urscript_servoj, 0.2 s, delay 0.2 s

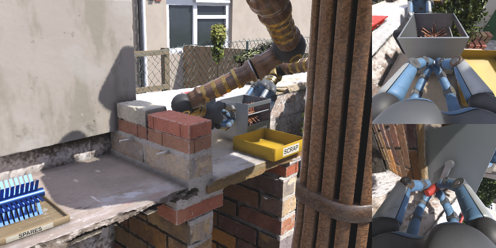R joints 50 56 -79 56 105 -90 -59, 705 -293 74, -20 74 -64, 57 62 54, 24, tips 0 -24 179, 22 -1 179, 2 20 178, -21 1 179. L joints -63 67 127 104 -6 -114 1, 584 -76 93, 23 -91 -35, -63 -42 66, 12, tips 0 15 178, 14 0 180, 1 -16 177, -8 0 178. Torso joints 394. Base. Camera -693 857 488, 84 -48 -25, -50 -87 -1
servoj([0.8728, 0.9788, -1.3708, 0.9729, 1.8255, -1.5789, -1.0275]) # right
rq_move(223) # right
set_thumb([0.000, -0.024, 0.179]) # right
set_index([0.022, -0.001, 0.179]) # right
set_middle([0.002, 0.020, 0.178]) # right
set_ring([-0.021, 0.001, 0.179]) # right
servoj([-1.1015, 1.1649, 2.2204, 1.8128, -0.0990, -1.9981, 0.0114]) # left
rq_move(240) # left
set_thumb([0.000, 0.015, 0.178]) # left
set_index([0.014, 0.000, 0.180]) # left
set_middle([0.001, -0.016, 0.177]) # left
set_ring([-0.008, 0.000, 0.178]) # left
set_torso([0.394])
set_base([0.000, 0.000, 0.0000])

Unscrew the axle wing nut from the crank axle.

servoj([1.0106, 1.0039, -1.3779, 1.2312, 1.8378, -1.6128, -0.8606]) # right
rq_move(243) # right
set_thumb([0.000, -0.020, 0.177]) # right
set_index([0.016, 0.001, 0.175]) # right
set_middle([0.001, 0.017, 0.177]) # right
set_ring([-0.019, 0.000, 0.177]) # right
servoj([-1.1027, 1.1653, 2.2203, 1.8146, -0.0995, -1.9987, 0.0113]) # left
rq_move(244) # left
set_thumb([0.000, 0.013, 0.177]) # left
set_index([0.008, 0.000, 0.177]) # left
set_middle([0.000, -0.016, 0.177]) # left
set_ring([-0.005, 0.000, 0.176]) # left
set_base([0.000, 0.000, 0.0005])
